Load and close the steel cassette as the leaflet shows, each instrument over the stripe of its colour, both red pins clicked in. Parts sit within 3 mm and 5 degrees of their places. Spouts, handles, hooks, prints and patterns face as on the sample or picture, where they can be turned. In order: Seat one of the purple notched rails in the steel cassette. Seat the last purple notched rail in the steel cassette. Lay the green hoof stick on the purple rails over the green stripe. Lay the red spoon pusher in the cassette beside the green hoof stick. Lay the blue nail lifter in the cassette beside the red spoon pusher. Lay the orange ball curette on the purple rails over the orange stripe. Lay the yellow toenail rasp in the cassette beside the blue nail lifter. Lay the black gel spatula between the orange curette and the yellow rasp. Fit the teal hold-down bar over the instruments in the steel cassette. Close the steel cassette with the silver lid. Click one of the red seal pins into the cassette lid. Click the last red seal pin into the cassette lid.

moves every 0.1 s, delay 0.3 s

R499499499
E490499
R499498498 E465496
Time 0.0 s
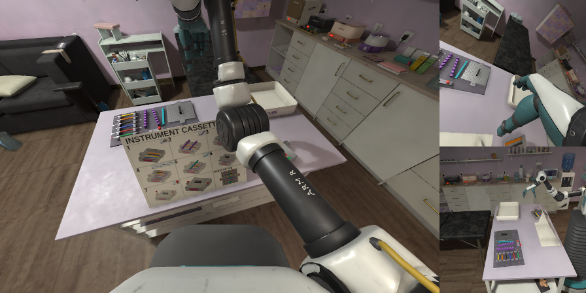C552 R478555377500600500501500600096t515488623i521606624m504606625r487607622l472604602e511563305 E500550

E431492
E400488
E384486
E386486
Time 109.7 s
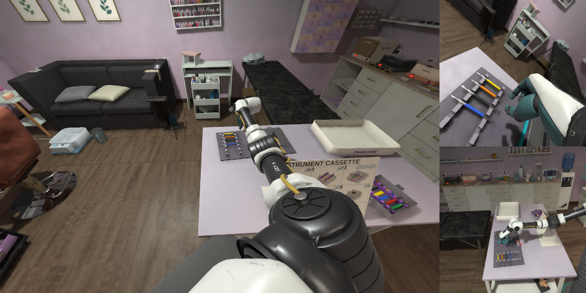C546 R531650431499600497484503599007t515531624i515563626m506544574r490540566l479539560e538597330 E460545

R490517484
R496507492
R498501496
R500498498
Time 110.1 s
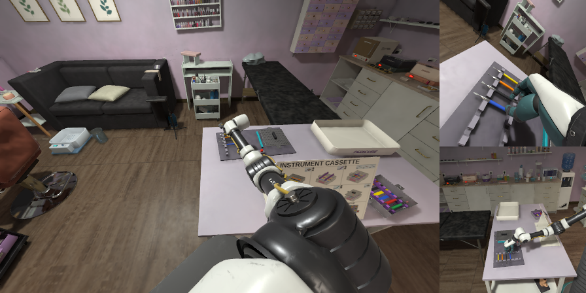C545 R522664424500600500492500600007t515531624i515563626m506544574r490540566l479539560e537613319 E460545

hold
hold
hold
hold
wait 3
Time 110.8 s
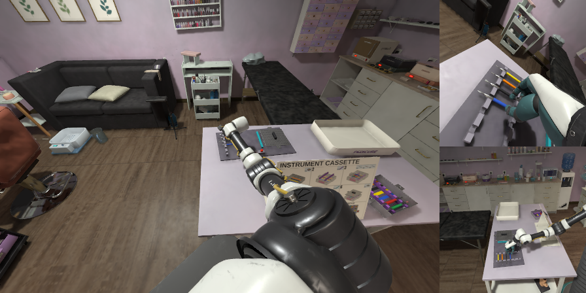C545 R521667422500600500491500600007t515531624i515563626m506544574r490540566l479539560e537614318 E460545

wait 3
R499503498
R498510498500500499500
R498516498
R499517499t500505500i501494500
R499513499
R499508498t500505500i501494500
R500503498t500505500i501494500
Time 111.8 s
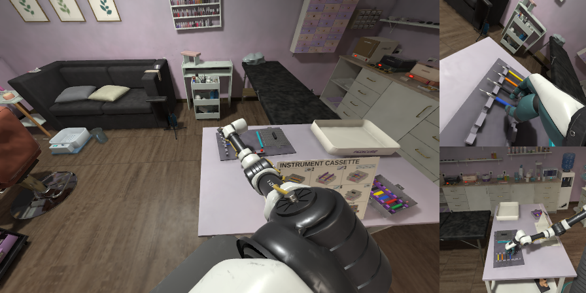C545 R521670422500600500491500600007t515531624i515563626m506544574r490540566l479539560e535614318 E460545

Rt500501499i500498499
Rt501506498i501494497m500500498r500500498l500500499
Rt501507497i501493497m500500497r500500497l500500497
Rt500507498m500500497
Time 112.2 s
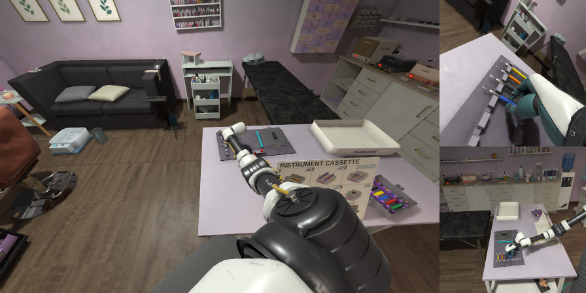C545 R521675422500600500491500600000t515536625i516557626m506544574r490540566l479539560e533614319 E460545

Rm500500497r500500497l501500497
R500497498m500500497r500500497
R500492498m500500497l501501498
R501485499m500500497r500500497l500500498
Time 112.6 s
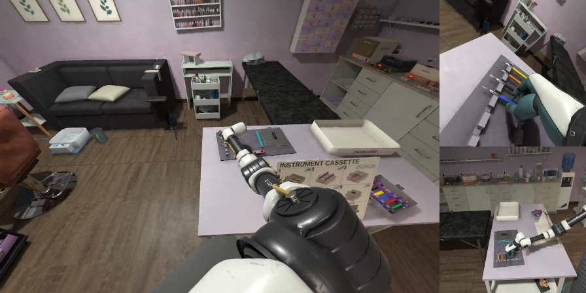C545 R521676422500600500491500600000t515536624i516556625m506544572r490540563l479539557e533614319 E460545

R502477502
R504470505500499500500m500500497r500501498l500501498
R509459510500498501500
R514448514499496501500
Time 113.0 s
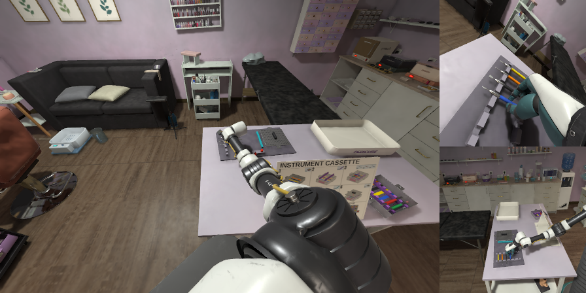C546 R521673422500600500491500600000t515537624i516556626m506544568r490540560l479540555e534614318 E460545

R519440515498494501500t501507498m500501499r499501499l500501499
R523437513498491501500
R526439507499488501500
R527442500499486500500
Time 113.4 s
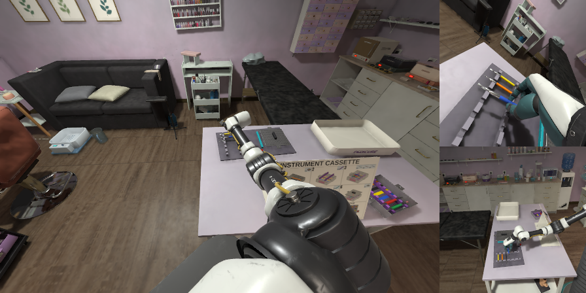C545 R524658426500600499489500599000t515537624i516556626m506544565r490541559l479541553e538609322 E460545

R524457488500485500500
R518475477501484500500
R510495467502486500500
R501508463502490500500
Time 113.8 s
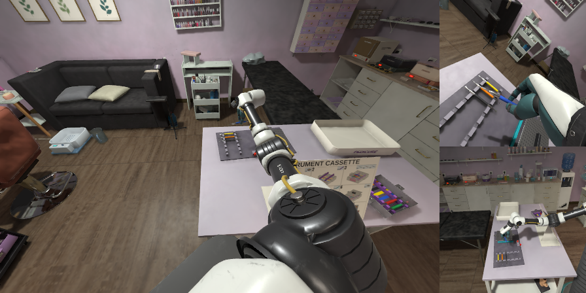C546 R535634430499600497473503596000t515537624i516556626m506545565r490542558l478542552e546597328 E460545

R496514467501493500500
R495512477
R496507488500499501500
hold
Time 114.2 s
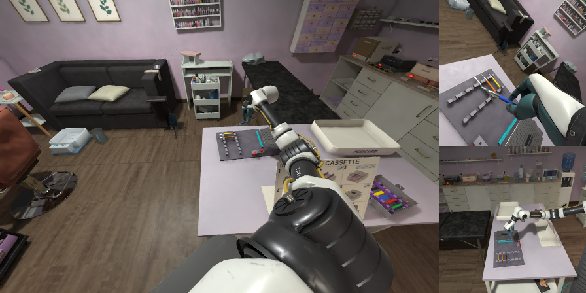C546 R539630419501600500455500589000t515537624i516556626m506545565r490542558l478542552e567596320 E460545

hold
hold
hold
B499499497
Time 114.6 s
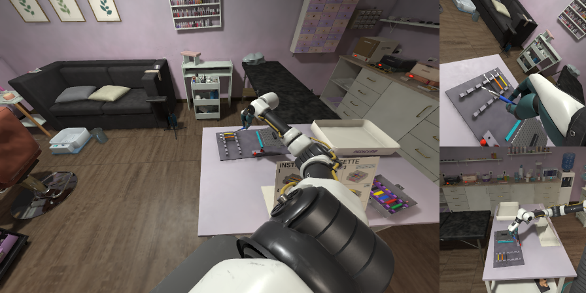C545 R538634413500600500452500588000t515537624i516556626m506545565r490542558l478542552e575595316 E460545

B496494487
B490487473
B485481459
B481477448
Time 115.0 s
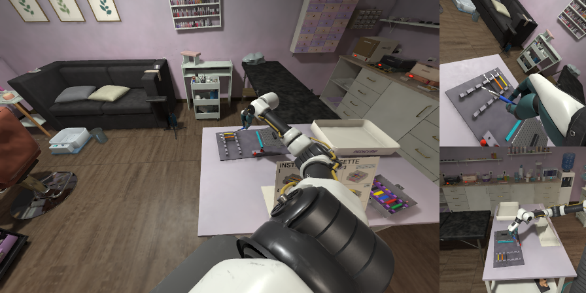C546 R538634413500600500452500588000t515537624i516556626m506545565r490542558l478542552e575595316 E460545

B479474442
B478473441
B479475443
B482478450
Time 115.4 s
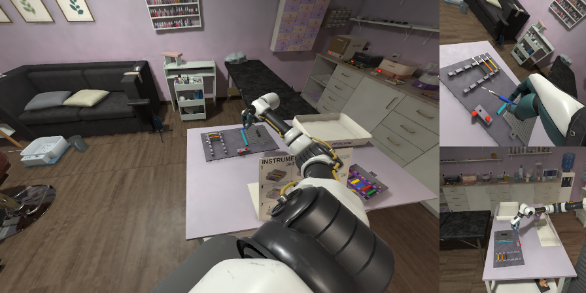C546 R539634413500600500452500588000t515537624i516556626m506545565r490542558l478542552e576594316 E460545

B486483461
B491489476
B496495489
B498495491
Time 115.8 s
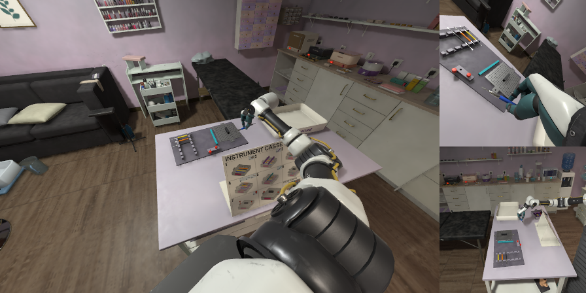C546 R537634413500600500452500588000t515537624i516556626m506545565r490542558l478542552e573595316 E460545

B497489481
B494480466
B491473454
B488469448
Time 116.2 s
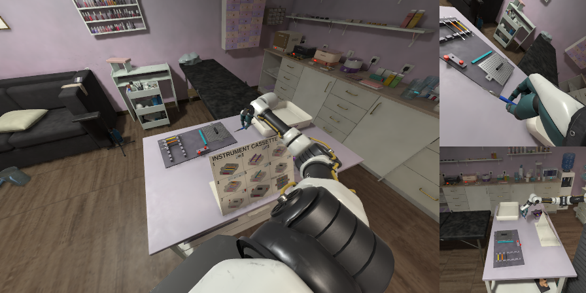C545 R537633413500600500452500588000t515537624i516556626m506545565r490542558l478542552e574595316 E460545

B487467444
B488468445
B489471449
B491475457
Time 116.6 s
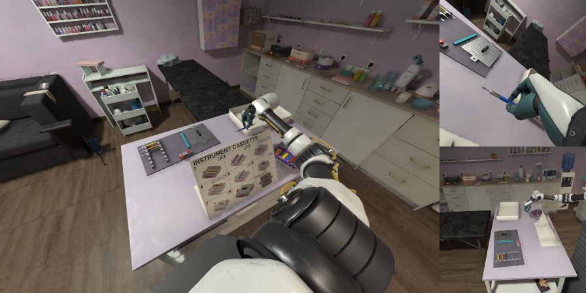C546 R539634413500600500452500588000t515537624i516556626m506545565r490542558l478542552e576595316 E460545

Rt502507498r500501499 B494482468
B497490482
hold
hold
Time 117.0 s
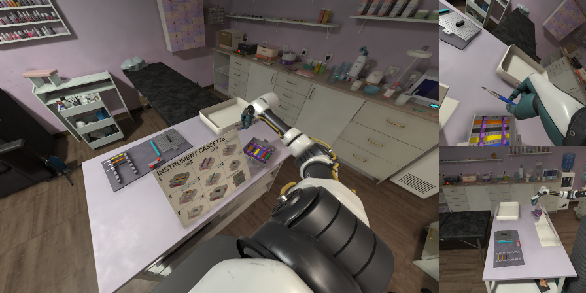C546 R537634413500600500452500588000t515537624i516556626m506545565r490542558l478542552e574595316 E460545

hold
hold
hold
hold
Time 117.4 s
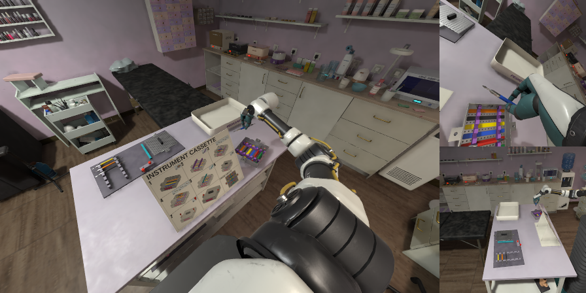C546 R537634413500600500452500588000t516536624i516556626m506545565r490542557l478542552e574595316 E460545

hold
hold
hold
R502502497500498500500
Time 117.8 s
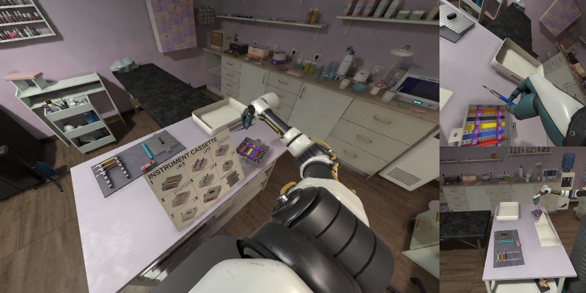C545 R538634413500600500452500588000t516536624i516556626m506545565r490542557l478542552e574595316 E460545

R507509495500495500500
R514520491500491500500
R520530488500486500500
R525541485500483500500
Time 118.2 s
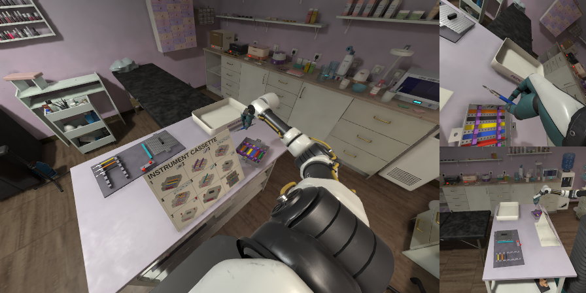C545 R538634413500600500451500587000t516536624i516556626m506545565r490542557l478542552e575595316 E460545

R526547484500481500500
R523547485500483500500
R517541488500486500500
R511528492500491500500
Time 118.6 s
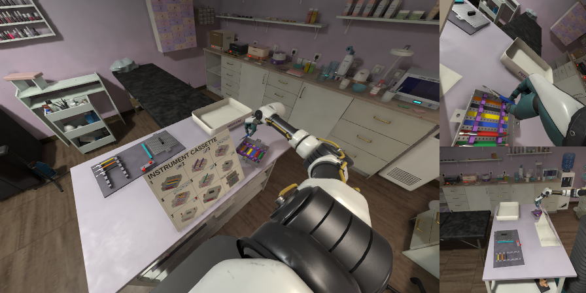C545 R544644410500600500439500579000t516536624i516556626m506545565r490542557l478542552e580592313 E460545

R506517494501495500500
R502506496501497499500
R501501497500499499500
hold
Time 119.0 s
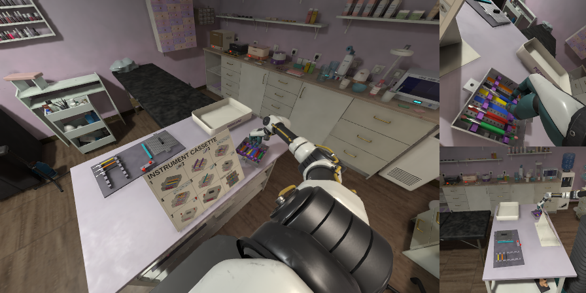C545 R553663405499600500423500564000t516536624i516556626m506545565r490542557l478542552e576598313 E460545

hold
hold
hold
hold
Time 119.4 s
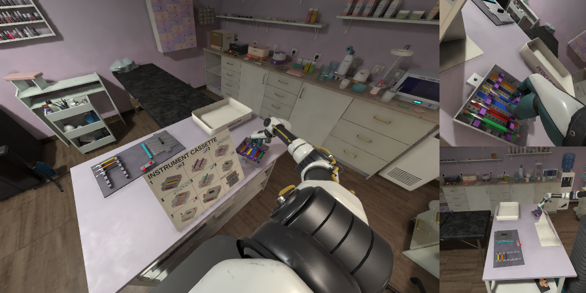C545 R554667404500600500421500561000t516536624i516556626m506545565r490542557l478542552e575598313 E460545

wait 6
R498504499
R498511498501499499500
R498516498
R499516499
R499514498
R499509498t500507498
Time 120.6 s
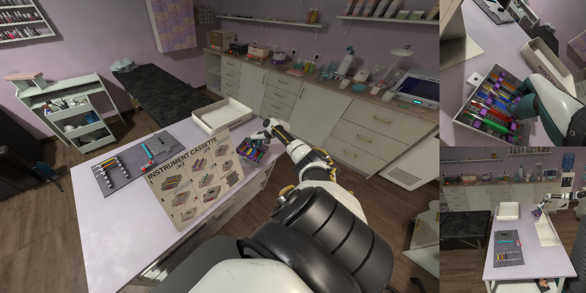C545 R554669404500600500421500561000t516536624i516556626m506545565r490542557l478542552e573600313 E460545

R499503498
hold
R499498498
hold
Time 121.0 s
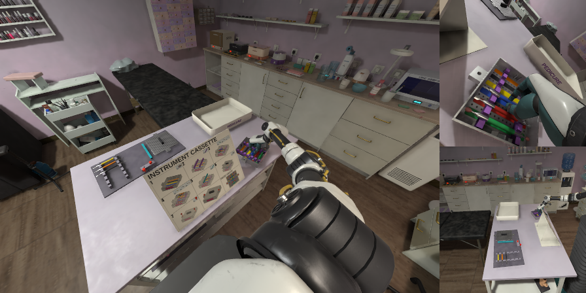C545 R554676404501600501420500561000t516536624i516556626m506545565r490542557l478542552e569603314 E460545

hold
hold
hold
hold
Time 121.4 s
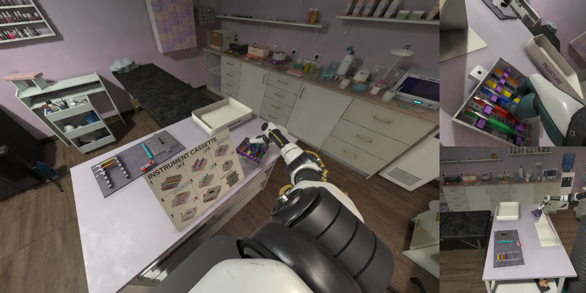C545 R554676404501600501420500561000t516536624i516556625m506545565r490542557l478542552e568603315 E460545

hold
Rt500503499i500496499
Rt500501500i500499500
Rt500498500i500502500
Rt500497500i500503500
hold
Ri499503500
Rm500498503r500498503l500499504
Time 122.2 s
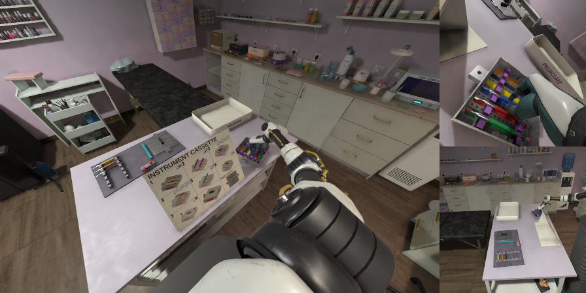C545 R554676404501600501420500561002t515535624i516557626m506545565r490542557l478542552e568603315 E460545

Rm500499505r500497504
R499494498i500501500m500499505l500499504
R499488498m500500505r500500502l501499503
R499481498r500500502l501499503
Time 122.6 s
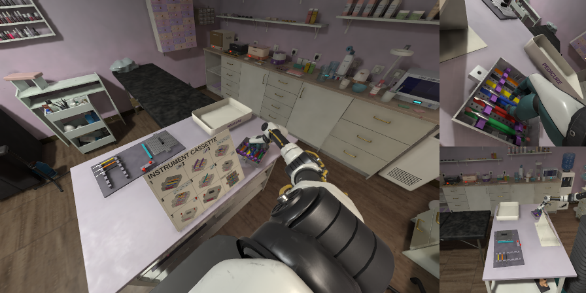C545 R554676404501600501420500561004t515533624i516560626m506544567r490541559l478541554e568603315 E460545

R499475498r500500502
R493470497500501500500t500499500i500501500m500500502r500500502
R484465496500503500500r500500502l500500501
R476457497500506499500r500500502
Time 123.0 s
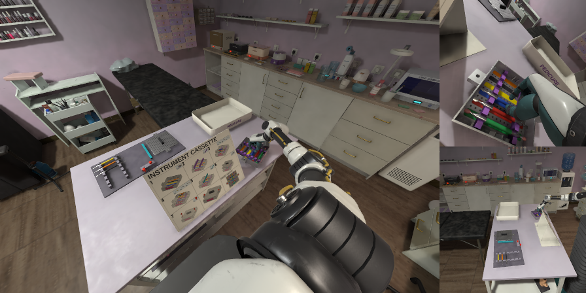C545 R554671404501600501420500561004t515533624i516561626m506543572r490540562l479539558e571602314 E460545

R472446502499511498500t500499500r500500502
R474439510498516498500
R479436518498520498500
R485437524499523499500
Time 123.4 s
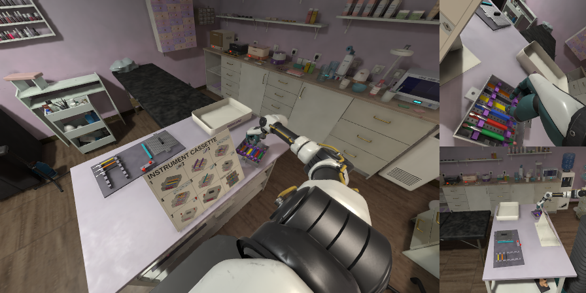C545 R547656404502600501424501565006t515532624i516562626m507543574r490540565l478539559e580595311 E460545

R490439528500524500500
R494440531503524501500
R497441534506522502500
R500442536509521504500
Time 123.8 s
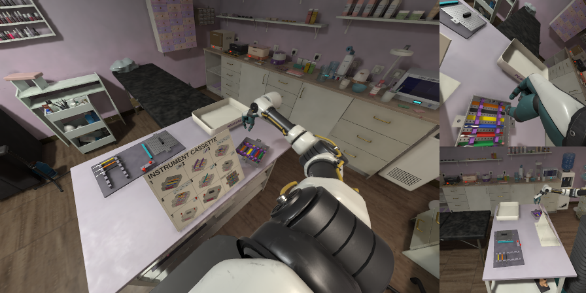C545 R540631412504600498446504584006t515531624i516562626m507543574r490540566l478539559e577592316 E460545

R502446537513519505500
R505453535516516504500
R506464530516512503500
R505477521513508502500
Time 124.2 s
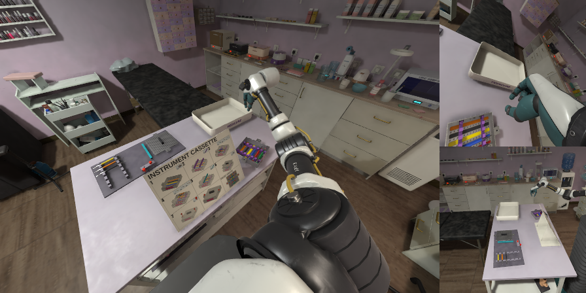C546 R539607427500600506475494597006t515531624i516562626m507543574r490540566l478539559e560592326 E460545

R504491512508504501500
R502500505504502501500
hold
hold
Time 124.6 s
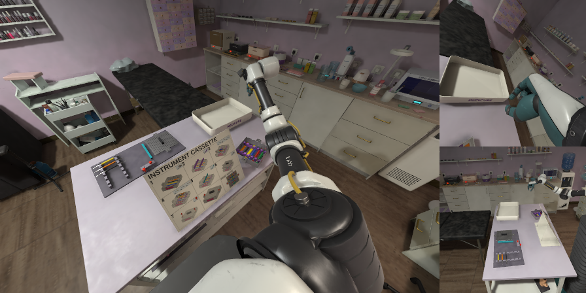C546 R541595438498597524490476597006t515531624i516562626m507543574r490540566l478539559e551589331 E460545

hold
B500501501
B502507510
B505519525
